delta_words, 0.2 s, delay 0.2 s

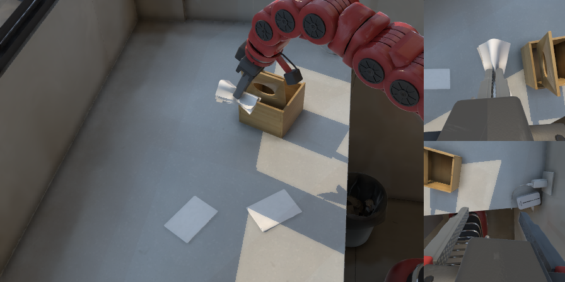R 207 588 1099, 0 100 0, 39 0 92, 80. L 9 710 780, -31 92 24, 60 -1 80, 3. Camera 929, -6 74 67, 100 7 0

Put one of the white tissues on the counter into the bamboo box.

R right 0 L right 49 up 37 away 91 tipaway 1 ccw 3 tipleft 2 open 2
